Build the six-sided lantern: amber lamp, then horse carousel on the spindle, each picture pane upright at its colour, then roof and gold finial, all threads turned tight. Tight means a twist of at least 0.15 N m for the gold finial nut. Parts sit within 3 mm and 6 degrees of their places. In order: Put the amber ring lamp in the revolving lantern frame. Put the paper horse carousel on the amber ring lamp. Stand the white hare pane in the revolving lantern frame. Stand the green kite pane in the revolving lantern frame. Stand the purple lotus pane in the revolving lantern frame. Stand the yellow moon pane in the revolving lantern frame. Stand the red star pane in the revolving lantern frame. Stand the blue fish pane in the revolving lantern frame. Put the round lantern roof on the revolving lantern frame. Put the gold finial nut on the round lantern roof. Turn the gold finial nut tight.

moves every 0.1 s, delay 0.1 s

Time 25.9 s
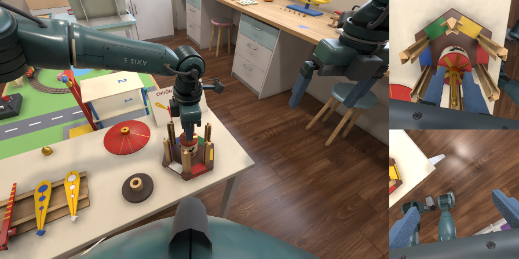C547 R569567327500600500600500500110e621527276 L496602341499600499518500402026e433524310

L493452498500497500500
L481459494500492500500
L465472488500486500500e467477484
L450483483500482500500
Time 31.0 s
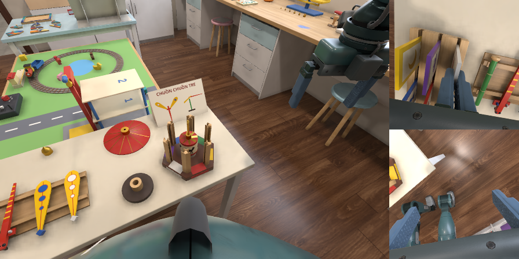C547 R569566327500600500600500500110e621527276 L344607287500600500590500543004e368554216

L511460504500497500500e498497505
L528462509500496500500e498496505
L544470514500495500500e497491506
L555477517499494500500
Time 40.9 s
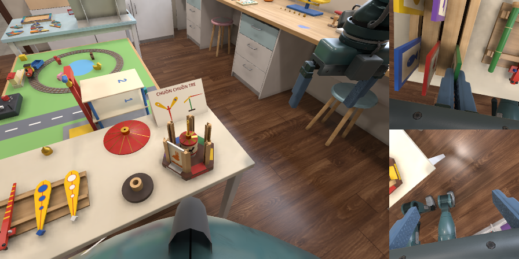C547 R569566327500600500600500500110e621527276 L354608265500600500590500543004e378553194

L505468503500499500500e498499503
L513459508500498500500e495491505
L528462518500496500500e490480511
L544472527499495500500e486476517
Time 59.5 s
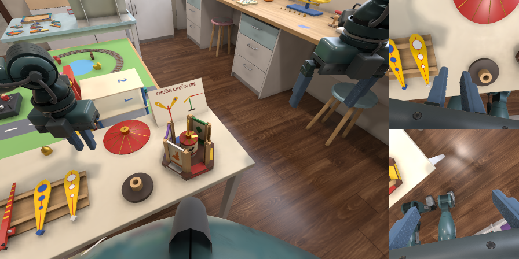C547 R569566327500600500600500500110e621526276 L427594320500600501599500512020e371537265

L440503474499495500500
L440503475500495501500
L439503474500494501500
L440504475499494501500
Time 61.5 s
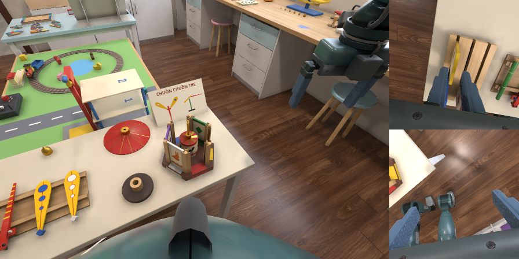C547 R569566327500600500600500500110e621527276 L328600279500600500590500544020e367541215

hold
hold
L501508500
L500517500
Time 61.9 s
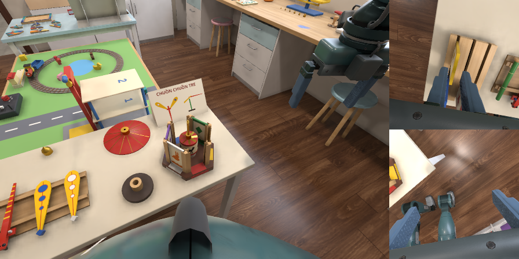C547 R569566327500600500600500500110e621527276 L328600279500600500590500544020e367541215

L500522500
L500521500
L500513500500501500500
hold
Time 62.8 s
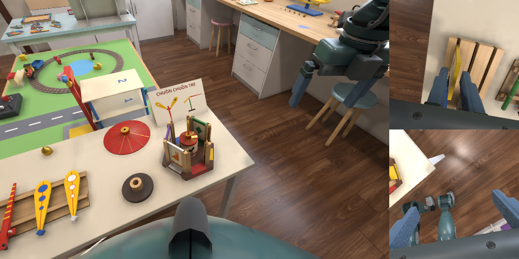C547 R569566327500600500600500500110e621527276 L328609279500600500590500543015e367541217

hold
hold
hold
L500496501e502504497
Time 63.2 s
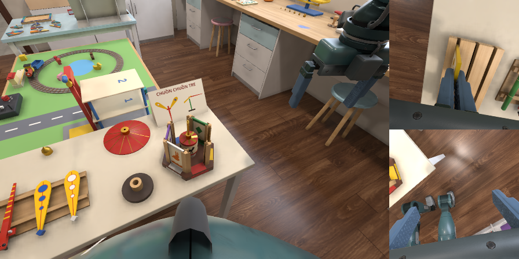C547 R569566327500600500600500500110e621527276 L328609279500600500590500543004e367541217

L500488501
L503476501
L507463502500501500500
L520461507500503500500
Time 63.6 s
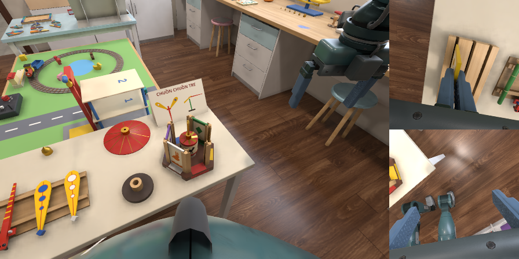C547 R569566327500600500600500500110e621527276 L329602280500600500590500543004e367542216

L538468513500504500500
L553477518500504500500e501502497
L558483520500504500500e500504501
L560485521500505499500
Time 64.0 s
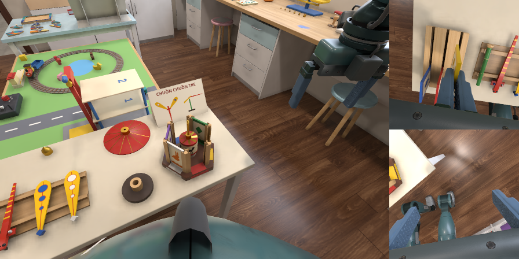C547 R569566327500600500600500500110e621527276 L345589285499600501593501538004e367542213

L561485521500505499500
L562485521499505499500
L561485521500504499500
L561485522500504499500
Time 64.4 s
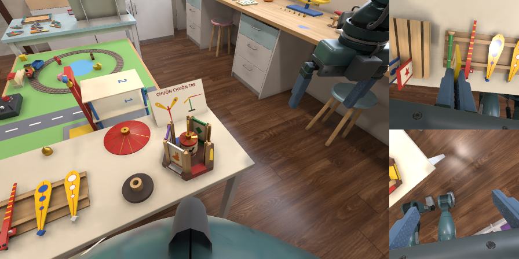C547 R569567327500600500600500500110e621527276 L371583294499600500595501531004e366541218

L561485521500505499500
L563485521500505499500
L561485521500505499500
L561485521500505499500
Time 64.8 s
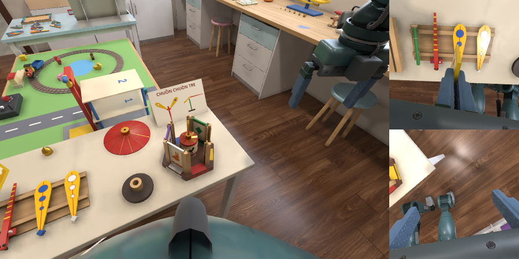C547 R569567327500600500600500500110e621527276 L400576303499600500597500524004e365538239

L561485521500505499500
L561485521500504500500e514486559
L561484521500504500500e520480559
L561484521500505499500
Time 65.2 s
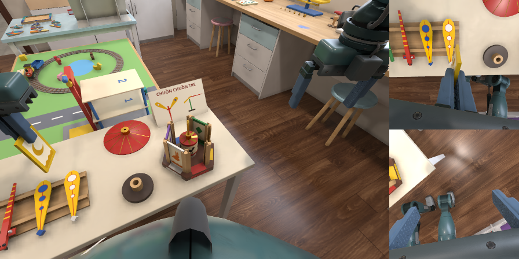C547 R569566327500600500600500500110e621527276 L422570310499600500598501518004e368534257

L560487521500505499500
L561490521500505499500
L562492521500505500500
L563495521501504500500
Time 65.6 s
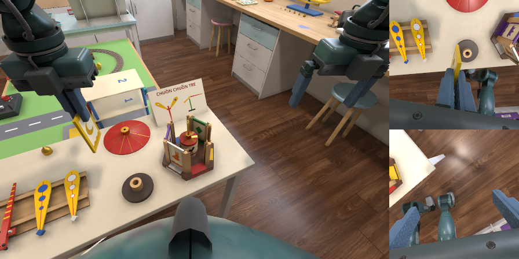C547 R569566327500600500600500500110e621527276 L448564319500600499599500511004e381527281

L562497521501504499500
L562499521501505499500e552491536
L563500522500505499500e556492532
L563500522500505500500e559493527
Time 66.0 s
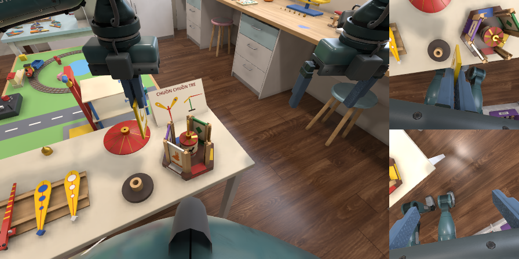C547 R569566327500600500600500500110e621527276 L478563328500600500600500504004e409522302

L562501522501505500500
L560502521501505499500
L555506519501504499500
L544516516501504500500
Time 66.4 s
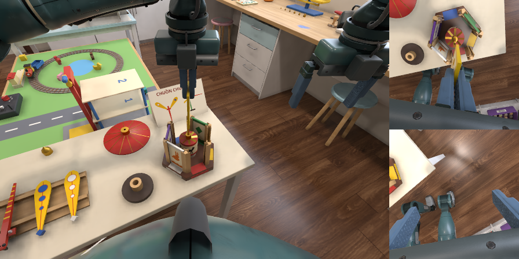C547 R569566327500600500600500500110e621527276 L503564336500600500600500497004e434521310

L529531511501504500500
L515536507500503499500
L505529504500502499500
L501517501
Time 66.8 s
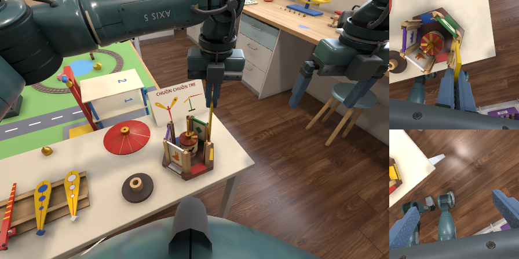C547 R569566327500600500600500500110e621527276 L512576339500600500600500493004e442527311

L499507500
hold
hold
L500500500
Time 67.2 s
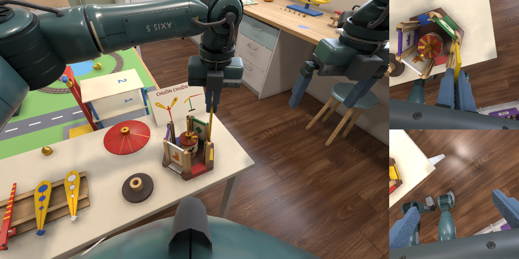C547 R569566327500600500600500500110e621527276 L511578340500600500600500492004e442528311

L500502500
L499506499501501500500
L499509499
L499511499
L500515500
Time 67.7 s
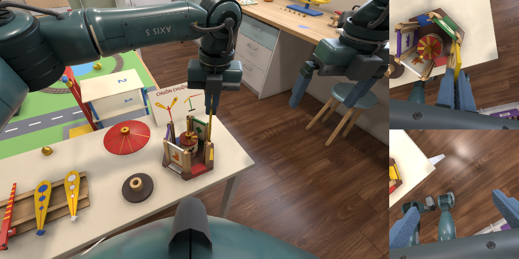C547 R569566327500600500600500500110e621527276 L511580339500600501600500492004e441529311

L500522500
L500530500
L500537500
L500538500
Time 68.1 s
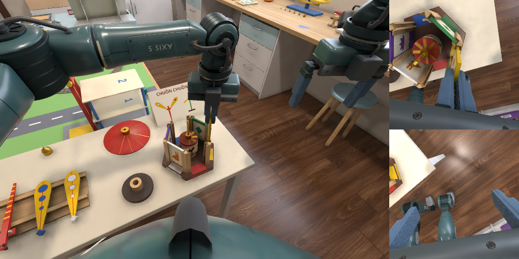C547 R569566327500600500600500500110e621527276 L511591339500600501600500492004e441536312

L500534500
L500526500
L500518500
L500510500
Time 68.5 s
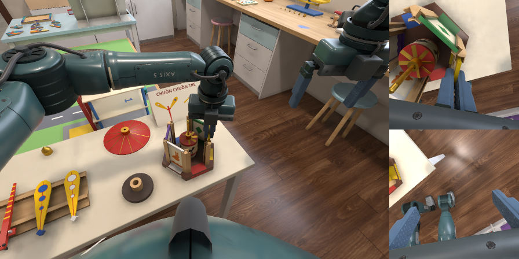C547 R569566327500600500600500500110e621527276 L511604339500600501600500492004e441542312

L500506500
hold
hold
L500504499500500501516
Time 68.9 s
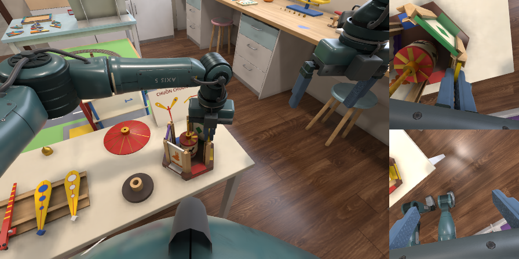C547 R569566328500600500600500500110e621527276 L511606340500600501600500492004e442542312

hold
hold
hold
L500498500
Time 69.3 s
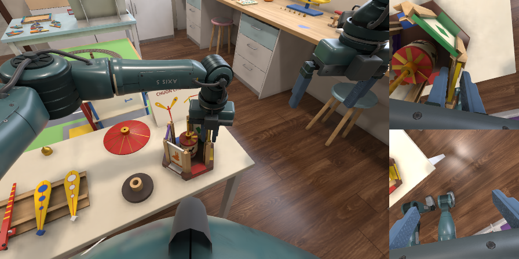C547 R569566327500600500600500500110e621527276 L511607339499600500600501492020e442542312

L500491501
L499480500
L497463499500499499500
L494449497500497499500
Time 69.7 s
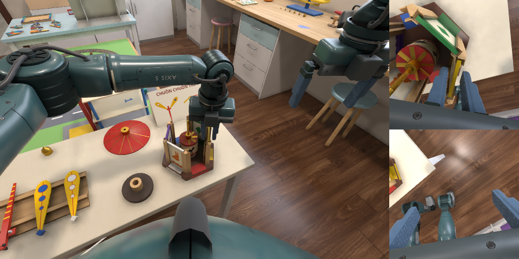C547 R569566327500600500600500500110e621527276 L511601339499600500600501492020e441538312

L481449491500496500500
L466459484500495501500
L452478478500495500500
L444494473499495500500
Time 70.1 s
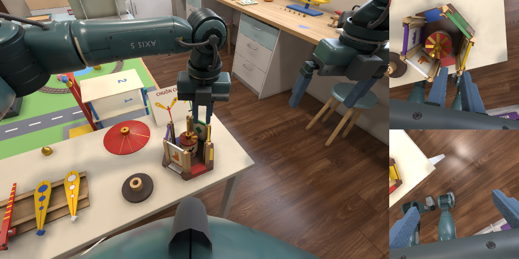C547 R569566327500600500600500500110e621527276 L503583336500600501600500497020e432530311

L440504471499495500500
L438508470499494500500
L439509470499494500500e440503467
L439509470499495501500
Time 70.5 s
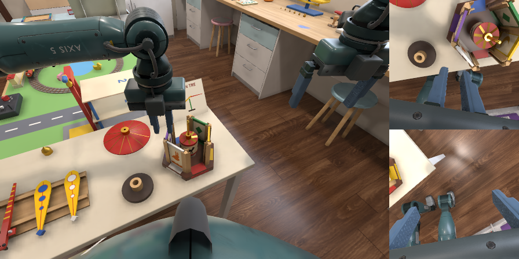C547 R569566327500600500600500500110e621527276 L479583324500600501600500505020e406530303

L438509470499495501500
L438509470499495501500
L437509470499495500500
L438509470499495500500
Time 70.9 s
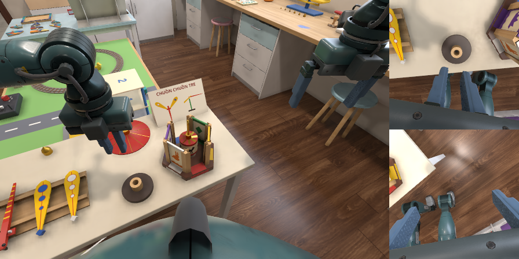C547 R569566327500600500600500500110e621527276 L450586311500600501599500513020e378534278

L438509470500495501500
L439508470500495501500
L438508470499494500500
L438508470499494500500
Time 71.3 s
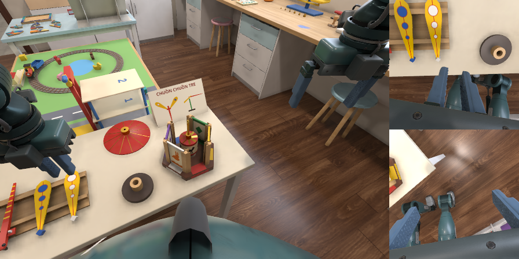C547 R569566327500600500600500500110e621527276 L424590299500600501598500521020e365538246

L439508470499495501500
Re500499500 L439507470500495501500e506509428
L439507471500495501500e512509434
L439508470500495500500e516506442
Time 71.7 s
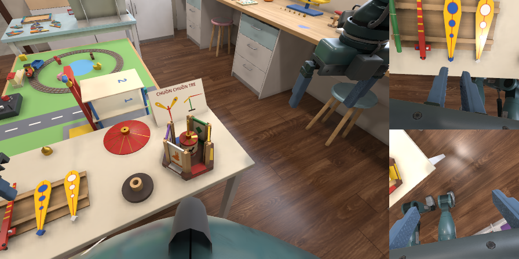C547 R569566327500600500600500500110e621527276 L399593287500600501596500528020e367542215

L438508470499494501500e517503452
L439507470499494501500e517504461
L440507471500495501500e515502471
L440508471500495500500e513503477
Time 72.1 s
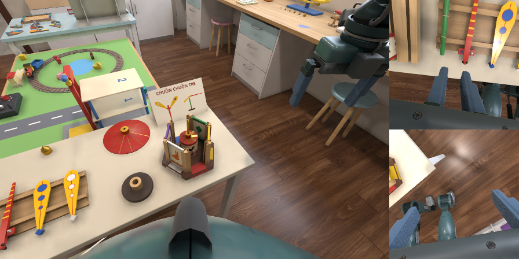C547 R569566327500600500600500500110e621527276 L376595276500600500594500535020e372543201

L443507473500495500500e509502485
L450505477500496501500e505499492
L463505482499497501500e502501497
L477502490e501501498
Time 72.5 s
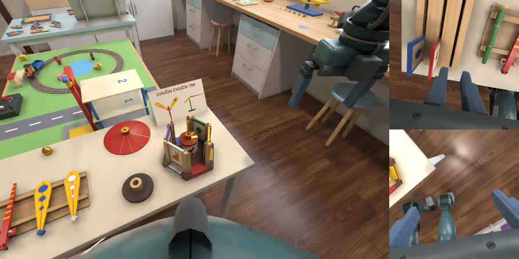C547 R569566327500600500600500500110e621527276 L350599264500600500591500542020e377543193

L489501496
hold
hold
hold
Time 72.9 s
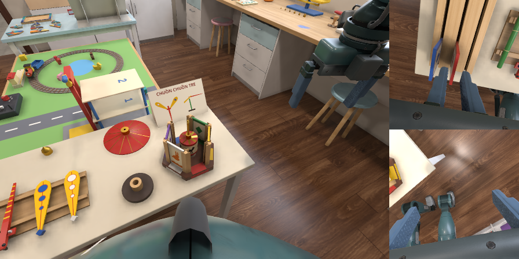C547 R569566327500600500600500500110e621527276 L346600262500600500590500543020e376543193

L500506500
L500512500
L500518500
L501520499501499500500
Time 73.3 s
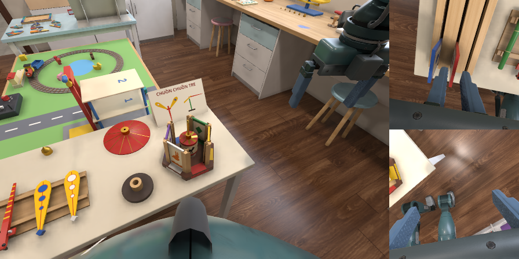C547 R569566327500600500600500500110e621527276 L346603262500600500590500543020e376543193

L500517499
L500511500
L500506501
hold
